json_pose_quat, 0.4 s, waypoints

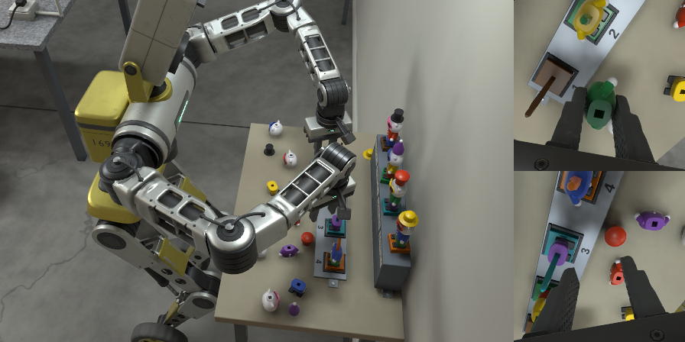R 470 -117 136, -6 9 -99, -81 -59 0, 41. L 457 82 132, 0 1 -100, -92 -40 0, 25. Base. Camera 432 -844 1110, -11 64 -76, 99 17 0
{"right": {"position": [0.470, -0.117, 0.136], "rotation": [0.025, -0.891, 0.452, 0.045], "gripper": 0.041}, "left": {"position": [0.457, 0.082, 0.132], "rotation": [0.002, -0.837, 0.547, 0.004], "gripper": 0.025}, "base": [0.000, 0.000, 0.000]}

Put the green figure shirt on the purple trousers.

{"right": {"position": [0.440, -0.237, 0.075], "rotation": [0.023, -0.968, 0.231, 0.092]}, "left": {"position": [0.503, -0.048, 0.149], "rotation": [0.002, -0.741, 0.672, 0.000], "gripper": 0.020}}
